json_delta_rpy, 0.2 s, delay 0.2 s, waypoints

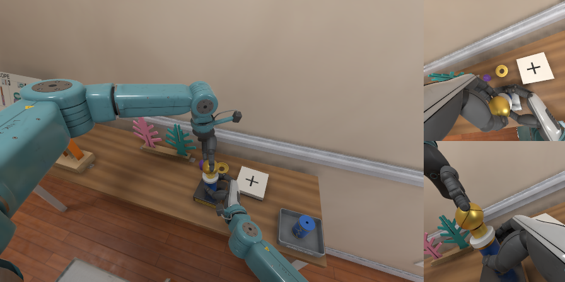R 458 132 864, 32 87 -37, 94 -34 0, 35, tips 15 23 124, 20 73 125, 4 72 125. L 465 138 957, -54 -27 -80, -71 -35 60, 41, tips 16 -19 124, 21 -76 125, 4 -74 126. Base. Camera 126 25 1422, 67 22 -71, 31 -95 0

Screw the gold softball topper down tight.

{"right": {"position": {"x": 0.1, "y": -1.0, "z": -3.4}, "rotation": {"roll": -0.3, "pitch": 0.3, "yaw": -0.1}, "grip": 0.21, "thumb": {"thumb_x": 1.4, "thumb_y": 35.0, "thumb_z": -13.0}, "index": {"index_x": 0.6, "index_y": -26.5, "index_z": -8.2}, "middle": {"middle_x": -0.1, "middle_y": -13.3, "middle_z": -4.3}}, "left": {"position": {"x": -1.0, "y": -2.2, "z": 1.0}, "rotation": {"roll": 0.0, "pitch": 0.0, "yaw": -30.5}, "grip": 0.27, "thumb": {"thumb_x": -0.9, "thumb_y": -10.7, "thumb_z": -2.0}, "index": {"index_x": -0.7, "index_y": 9.0, "index_z": -1.2}, "middle": {"middle_x": 0.8, "middle_y": 5.7, "middle_z": -1.2}}, "base": {"forward": -0.3, "left": -0.4, "turn_left": 0.0}}
